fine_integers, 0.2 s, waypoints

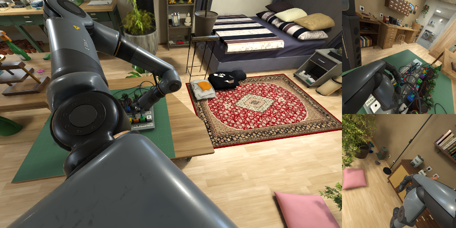R 391 -338 298, -1 0 -100, -20 -98 0, 28, tips 17 16 108, 27 77 109, 6 44 75, -13 40 67. L 273 452 179, -11 80 -59, 94 28 19, 0, tips 15 -36 107, 25 -56 109, 6 -45 63, -14 -43 56. Base. Head 43 54. Camera 104 50 621, 42 40 -81, 68 -73 0
39131,-33834,29774,31251,-3168,-163,2763,1741,1628,10791,2673,7681,10873,560,4400,7477,-1309,4006,6668,27268,45234,17852,-13244,-19599,-8852,0,1538,-3573,10676,2474,-5595,10930,560,-4501,6319,-1355,-4279,5635,0,0,0,7518,9507

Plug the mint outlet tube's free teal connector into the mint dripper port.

39050,-33869,29782,31225,-3425,-145,2724,1749,1629,10816,2637,7680,10837,560,4392,7456,-1337,3957,6680,21157,52646,18747,-12671,-18751,-9623,49,2027,-4804,10215,2373,-4192,9931,560,-4501,6381,-1342,-4254,5652,3,-1,2,7514,9506
